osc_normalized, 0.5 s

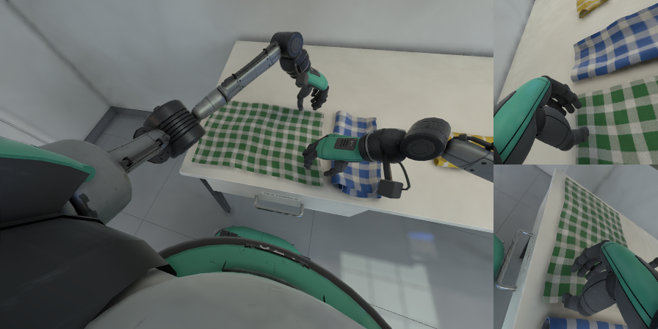R 378 -95 830, 0 1 -100, 23 97 1, 36, tips 15 21 124, 21 72 125, 4 72 125, -13 73 121, -28 74 109. L 602 -36 841, 0 -1 -100, -40 92 -1, 32, tips 15 -24 124, 21 -70 125, 4 -70 126, -12 -71 122, -27 -72 109. Base. Head 17 54. Camera 129 21 1256, 43 17 -89, 29 -96 -4

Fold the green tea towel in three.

[-0.007, -0.012, -0.011, 0.001, -0.001, 0.132, 0.25, 0.000, 0.000, 0.000, 0.000, 0.000, 0.000, 0.000, 0.000, 0.000, 0.000, 0.000, 0.000, 0.000, 0.000, 0.000, 0.107, -0.184, -0.062, 0.009, 0.002, -0.129, 0.33, 0.000, 0.000, 0.000, 0.000, 0.000, 0.000, 0.000, 0.000, 0.000, 0.000, 0.000, 0.000, 0.000, 0.000, 0.000, 0.000, 0.000, 0.000, 0.000, 0.000]
